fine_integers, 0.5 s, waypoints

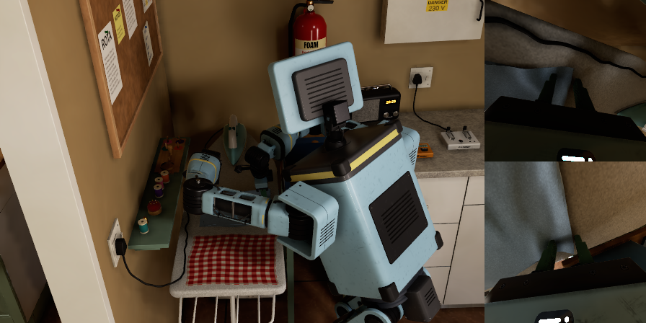R 465 -39 902, 14 -29 -95, 65 -70 31, 35. L 641 113 903, 33 -11 -94, 64 -70 31, 34. Base. Camera -681 1222 2095, 60 -60 -52, -73 -68 -6
46474,-3918,90193,26275,10082,316,3548,64062,11286,90274,26766,10813,3943,3367,0,0,0

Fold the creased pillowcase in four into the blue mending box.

46372,-3746,91909,26281,10075,331,3564,63868,11467,91911,26745,10809,3967,3645,7,15,1
